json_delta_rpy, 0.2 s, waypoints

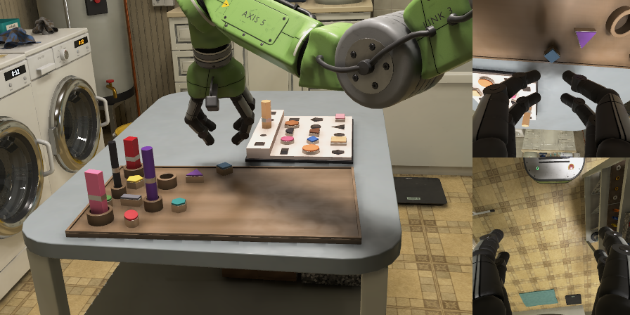R 387 -28 127, 0 0 -100, 0 100 0, 126, tips 18 -74 147, 18 74 147, -18 74 147, -18 -74 147. L 349 589 80, 37 10 -92, -25 97 0, 29, tips 19 22 147, 18 -23 147, -18 -23 147, -18 23 147. Base. Camera -523 235 401, 87 33 -37, 34 -94 -5

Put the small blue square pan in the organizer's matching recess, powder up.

{"right": {"position": {"x": 0.2, "y": -0.4, "z": -0.1}, "rotation": {"roll": 0.1, "pitch": -0.1, "yaw": 0.0}}, "left": {"position": {"x": -3.8, "y": 3.0, "z": -4.4}, "rotation": {"roll": 1.7, "pitch": -5.7, "yaw": 18.4}, "thumb": {"thumb_x": 0.0, "thumb_y": -0.3, "thumb_z": 0.0}, "index": {"index_x": 0.0, "index_y": -0.3, "index_z": -0.1}, "middle": {"middle_x": 0.0, "middle_y": -0.1, "middle_z": 0.0}, "ring": {"ring_x": 0.0, "ring_y": -0.4, "ring_z": 0.3}}, "base": {"forward": 0.0, "left": 0.1, "turn_left": 0.0}}
